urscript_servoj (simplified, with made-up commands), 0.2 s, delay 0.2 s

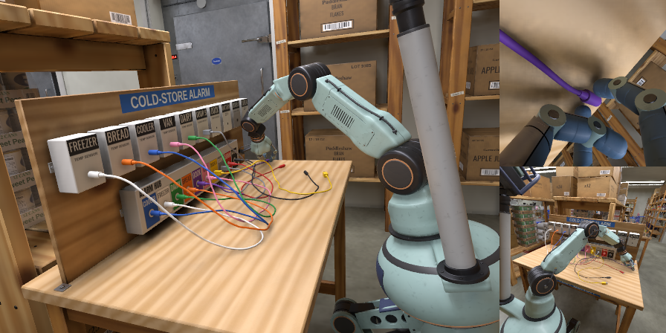R joints 32 36 72 -33 46 77, 516 -456 9, 2 -58 -81, 4 -81 58, 30, tips 0 29 103, 17 10 147, -17 10 147. Torso joints 81. Base. Camera 43 893 371, 37 -89 -26, -93 -36 -8
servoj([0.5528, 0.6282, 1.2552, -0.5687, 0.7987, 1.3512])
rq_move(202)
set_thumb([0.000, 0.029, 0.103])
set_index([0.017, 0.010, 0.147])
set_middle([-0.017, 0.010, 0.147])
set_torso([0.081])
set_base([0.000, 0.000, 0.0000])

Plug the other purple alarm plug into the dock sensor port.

servoj([0.5528, 0.6290, 1.2542, -0.5682, 0.7993, 1.3506])
rq_move(249)
set_thumb([0.000, 0.028, 0.102])
set_index([-0.006, -0.002, 0.132])
set_middle([0.006, -0.002, 0.132])
